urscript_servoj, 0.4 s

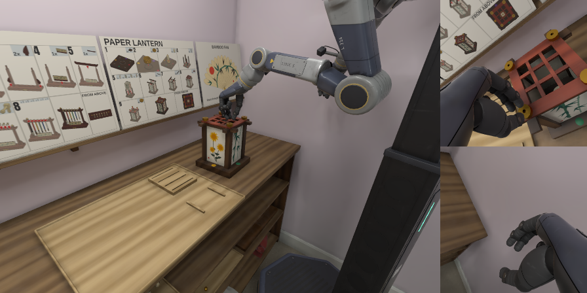R joints -97 76 139 132 -24 -33 -30, 303 -199 327, 0 0 -100, 83 -56 0, 34, tips 15 23 125, 24 71 126, 6 71 125, -10 40 67, -21 39 60. L joints 51 -18 -46 109 -26 -61 20, 404 220 259, 0 0 -100, -90 -44 0, 6, tips 15 -36 124, 23 -56 125, 6 -58 126, -10 -41 64, -21 -39 58. Torso joints 835. Base. Camera -255 693 498, 76 -49 -41, -53 -85 3
servoj([-1.6861, 1.3224, 2.4274, 2.2956, -0.4223, -0.5748, -0.5290]) # right
rq_move(165) # right
set_thumb([0.015, 0.023, 0.125]) # right
set_index([0.024, 0.071, 0.126]) # right
set_middle([0.006, 0.071, 0.125]) # right
set_ring([-0.010, 0.040, 0.067]) # right
set_little([-0.021, 0.039, 0.060]) # right
servoj([0.8988, -0.3196, -0.8042, 1.9066, -0.4457, -1.0677, 0.3574]) # left
rq_move(238) # left
set_thumb([0.015, -0.036, 0.124]) # left
set_index([0.023, -0.056, 0.125]) # left
set_middle([0.006, -0.058, 0.126]) # left
set_ring([-0.010, -0.041, 0.064]) # left
set_little([-0.021, -0.039, 0.058]) # left
set_torso([0.835])
set_base([0.000, 0.000, 0.0000])

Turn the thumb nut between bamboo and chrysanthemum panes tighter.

set_ring([-0.010, 0.041, 0.066]) # right
servoj([0.8997, -0.3152, -0.8017, 1.8920, -0.4426, -1.0569, 0.3600]) # left
rq_move(216) # left
set_thumb([0.015, -0.030, 0.124]) # left
set_index([0.024, -0.063, 0.126]) # left
set_middle([0.006, -0.065, 0.125]) # left
set_ring([-0.010, -0.041, 0.065]) # left
set_little([-0.021, -0.039, 0.060]) # left
set_base([0.000, 0.000, 0.0001])
